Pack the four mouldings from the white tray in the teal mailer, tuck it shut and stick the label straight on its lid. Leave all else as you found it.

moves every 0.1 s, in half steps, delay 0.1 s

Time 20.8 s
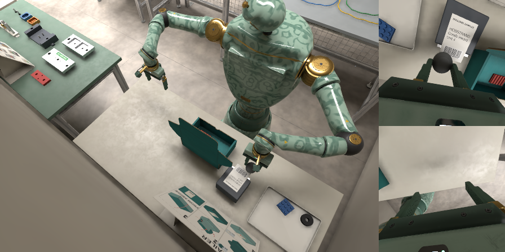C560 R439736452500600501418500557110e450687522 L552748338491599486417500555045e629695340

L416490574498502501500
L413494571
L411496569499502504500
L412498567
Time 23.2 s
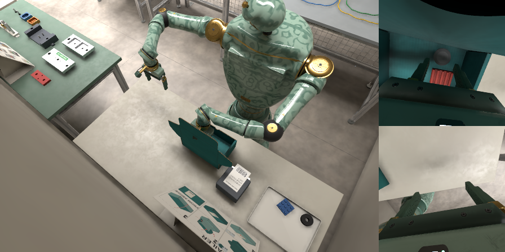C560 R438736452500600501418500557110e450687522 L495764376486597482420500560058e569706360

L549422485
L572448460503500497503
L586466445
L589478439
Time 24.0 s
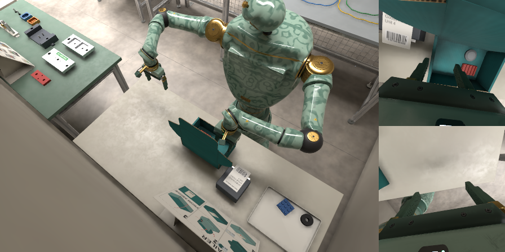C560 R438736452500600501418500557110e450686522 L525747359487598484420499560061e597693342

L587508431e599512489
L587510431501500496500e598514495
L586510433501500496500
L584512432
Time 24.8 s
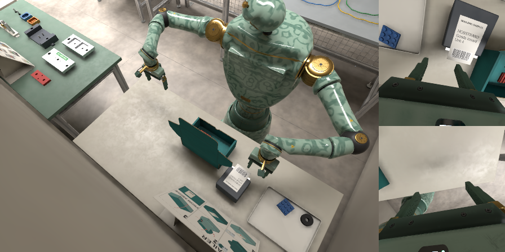C560 R439736452500600501418500557110e450687522 L562751329490599487420500561068e637696342

L581514431500500498500
L581514429
L581514429500500498500
L581514429
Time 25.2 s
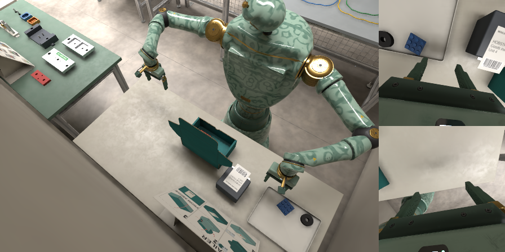C560 R439736452500600501418500557110e450687522 L579755315490599488420500561068e650696346

L581514429
L581514429
L581514429500500498500
L581514429
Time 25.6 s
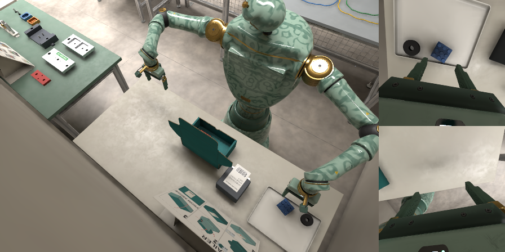C560 R439736452500600501418500557110e450687522 L597758299491599489420499561068e658695350

L581516431
L575514436
L547508460
L516502485
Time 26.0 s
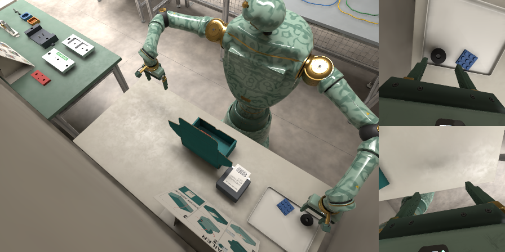C560 R439736452500600501418500557110e450687522 L614761285491599489420499561068e658696350

hold
hold
hold
hold
L498536501
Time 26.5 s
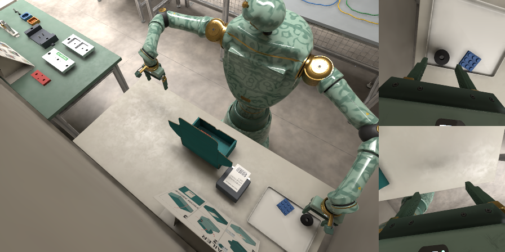C560 R439736452500600501418500557110e450687522 L614761285491599489420500561068e658696350

L495572503
L496576501
L500556502
L500530502
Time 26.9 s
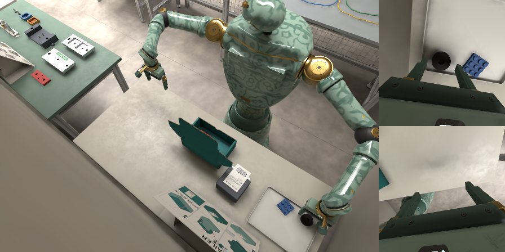C560 R439736452500600501418500557110e450687522 L613774285491599489420500561068e655702350

hold
hold
L502500500500500500464
hold
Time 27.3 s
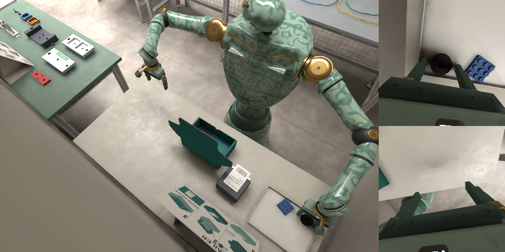C560 R439736452500600501418500557110e450687522 L613776285491599489420500560068e655702350

hold
L500498502
hold
hold
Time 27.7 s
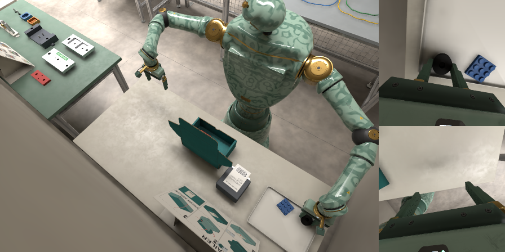C560 R439736452500600501418500557110e450687522 L613776285491599489420500560042e655702350

hold
L494454507
L484414517
L459418540
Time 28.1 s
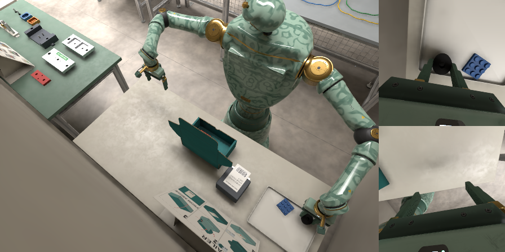C560 R439736451500600501418500557110e450687522 L612770286491599488420500560042e656701350

L435448562e508476500
L422468574500500502500
L419474577
L417478579
